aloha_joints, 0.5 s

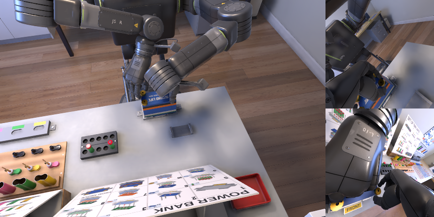R joints 133 13 -109 120 90 -95 142, 414 -52 104, 0 0 -100, 76 -65 0, 15, tips 15 26 124, 15 68 126, 6 43 74, -10 41 66, -21 39 59. L joints 113 9 -101 71 130 -114 -136, 456 53 103, 0 0 -100, 94 -35 0, 15, tips 15 -26 124, 15 -68 125, 7 -43 74, -10 -40 66, -21 -39 60. Torso joints 173. Base. Camera 899 -52 669, -57 8 -82, 19 98 -3
[1.979, 0.157, -1.756, 1.240, 2.271, -1.994, -2.369, 0.15, 0.015, -0.026, 0.124, 0.015, -0.068, 0.125, 0.007, -0.043, 0.074, -0.010, -0.040, 0.066, -0.021, -0.039, 0.060, 2.320, 0.220, -1.896, 2.091, 1.573, -1.659, 2.473, 0.16, 0.015, 0.026, 0.124, 0.015, 0.068, 0.126, 0.006, 0.043, 0.074, -0.010, 0.041, 0.066, -0.021, 0.039, 0.059, 0.173, 0.000, 0.000, 0.000]

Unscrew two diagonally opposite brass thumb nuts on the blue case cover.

[1.983, 0.159, -1.766, 1.248, 2.272, -1.984, -2.375, 0.15, 0.015, -0.026, 0.124, 0.015, -0.068, 0.125, 0.007, -0.043, 0.074, -0.010, -0.041, 0.065, -0.021, -0.039, 0.059, 2.317, 0.217, -1.900, 2.089, 1.572, -1.659, 2.474, 0.15, 0.015, 0.026, 0.124, 0.015, 0.068, 0.126, 0.006, 0.044, 0.074, -0.010, 0.041, 0.065, -0.021, 0.039, 0.059, 0.174, 0.000, 0.000, 0.000]
